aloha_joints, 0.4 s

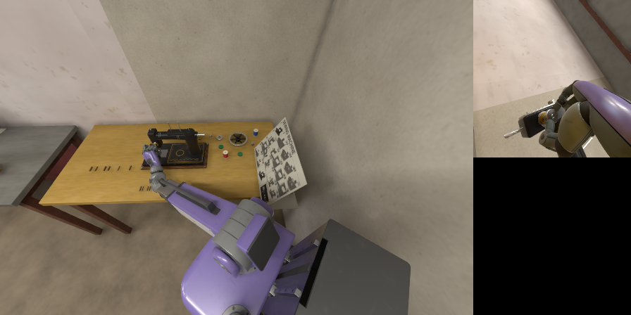R joints 1 60 114 -144 -62 108, 740 -147 951, 53 -84 -12, 55 23 80, 2, tips 18 31 104, 18 63 105, 7 33 70, -8 29 64, -17 31 57. Torso joints 696. Base. Head -55 52. Camera -1 109 1669, 35 -50 -79, -82 -58 0
[0.024, 1.041, 0.114, -2.518, -1.085, 1.877, 0.02, 0.018, 0.031, 0.104, 0.018, 0.063, 0.105, 0.007, 0.033, 0.070, -0.008, 0.029, 0.064, -0.017, 0.031, 0.057, 0.696, 0.000, 0.000, 0.000, -0.958, 0.908]

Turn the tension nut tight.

[-0.059, 1.054, 0.183, -2.157, -1.504, 2.613, 0.00, 0.018, 0.040, 0.100, 0.020, 0.053, 0.099, 0.007, 0.032, 0.071, -0.009, 0.029, 0.062, -0.016, 0.031, 0.058, 0.697, 0.000, 0.000, 0.000, -0.958, 0.908]
